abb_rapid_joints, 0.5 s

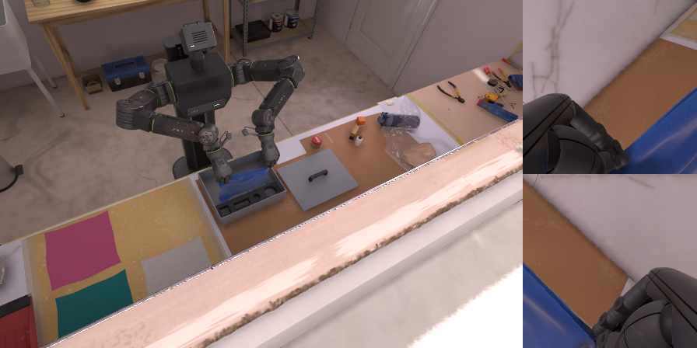R joints 126 31 -115 95 88 -61 63, 586 -93 212, 0 3 -100, 100 6 0, 0, tips 11 36 103, 18 41 105, 2 43 106, -11 38 102, -23 40 91. L joints 125 29 -116 95 87 -61 66, 587 83 205, 0 -3 -100, -100 4 0, 0, tips 13 -42 103, 18 -40 105, 3 -40 104, -11 -38 102, -24 -40 92. Torso joints 648. Base. Camera 1217 -342 1248, -47 31 -83, 45 89 7
T_ROB_R: MoveAbsJ [125.5,30.9,-114.7,95.4,87.5,-61.4,63.4], vmax, fine, tool0;
T_ROB_R: g_MoveTo 0.0;
T_ROB_R: Set_thumb [10.8,36.4,103.1];
T_ROB_R: Set_index [18.4,41.5,105.3];
T_ROB_R: Set_middle [2.1,42.6,105.8];
T_ROB_R: Set_ring [-11.0,37.9,102.4];
T_ROB_R: Set_little [-22.7,39.9,91.3];
T_ROB_L: MoveAbsJ [125.4,28.7,-115.7,94.9,87.3,-61.1,66.1], vmax, fine, tool0;
T_ROB_L: g_MoveTo 0.0;
T_ROB_L: Set_thumb [12.9,-41.6,102.6];
T_ROB_L: Set_index [18.4,-39.7,104.7];
T_ROB_L: Set_middle [3.1,-39.8,104.2];
T_ROB_L: Set_ring [-10.6,-38.5,102.4];
T_ROB_L: Set_little [-23.6,-39.7,91.8];
Set_torso [647.7];
Set_base [0.0,0.0,0.0];

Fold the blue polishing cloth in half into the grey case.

T_ROB_R: MoveAbsJ [126.2,34.0,-115.8,105.2,83.0,-61.4,70.9], vmax, fine, tool0;
T_ROB_R: Set_thumb [18.8,71.6,78.4];
T_ROB_R: Set_index [15.0,19.2,92.2];
T_ROB_R: Set_middle [4.1,29.6,97.7];
T_ROB_R: Set_ring [-10.9,37.8,102.3];
T_ROB_R: Set_little [-22.6,39.8,91.3];
T_ROB_L: MoveAbsJ [126.0,31.5,-116.9,104.5,82.5,-61.1,74.0], vmax, fine, tool0;
T_ROB_L: Set_thumb [18.9,-74.4,78.3];
T_ROB_L: Set_index [14.7,-18.1,92.5];
T_ROB_L: Set_middle [4.5,-29.3,98.4];
T_ROB_L: Set_ring [-10.6,-38.4,102.4];
T_ROB_L: Set_little [-23.5,-39.7,91.8];
Set_base [0.0,0.2,0.0];
